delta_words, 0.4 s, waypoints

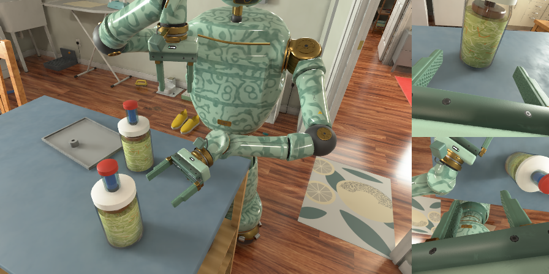R -70 284 608, 0 100 -1, -100 0 6, 60. L -100 510 464, -73 22 -64, -66 1 75, 110. Base. Camera 594, 2 59 81, 100 -3 0

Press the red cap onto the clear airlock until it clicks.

done
